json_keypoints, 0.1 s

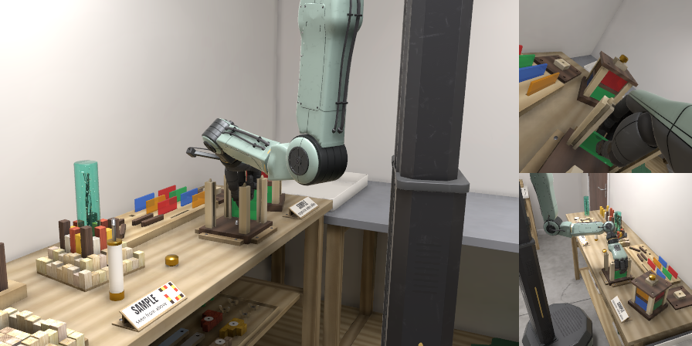R 333 -392 57, -3 -17 -99, -26 -95 17, 1, tips 19 46 148, 30 65 150, 8 66 149, -13 52 67. Base. Camera -4 1083 467, 19 -96 -21, -98 -19 1
{"arm": {"points": [336.2, -371.9, 174.8, 335.3, -382.0, 54.8, 329.8, -401.8, 58.3], "thumb": [19.3, 45.8, 148.1], "index": [30.2, 65.3, 149.8], "middle": [7.8, 66.2, 149.1], "ring": [-13.3, 52.1, 67.1]}, "base": [0.0, 0.0, 0.000]}

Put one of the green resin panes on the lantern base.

{"arm": {"points": [336.1, -371.8, 171.5, 335.1, -382.4, 51.5, 329.8, -401.4, 54.9], "thumb": [21.6, 62.4, 141.9], "index": [28.5, 56.5, 146.6], "middle": [7.0, 58.9, 145.6], "ring": [-13.3, 52.2, 67.1]}, "base": [-0.2, 0.0, 0.000]}
